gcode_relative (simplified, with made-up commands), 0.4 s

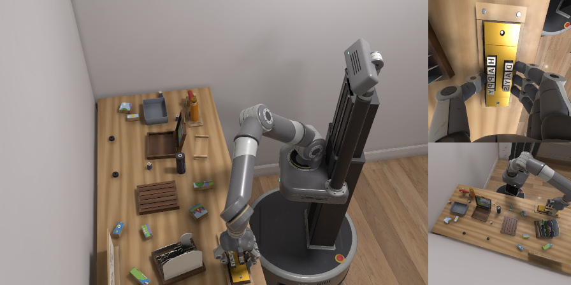R 340 547 43, -4 -4 -100, -96 -26 5, 54, tips 0 -40 176, 30 37 178, 0 37 178, -30 37 178. Base. Camera 365 1373 1433, 5 -71 -71, -100 -8 1

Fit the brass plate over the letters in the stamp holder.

G91 G1 X0.1 Y-0.4 Z-2.7 A0.0 B0.0 C0.0 S39.7
M100 (thumb) 0.0 -2.7 0.5
M100 (middle) 0.0 1.5 0.1
M100 (ring) 0.0 1.4 -0.1
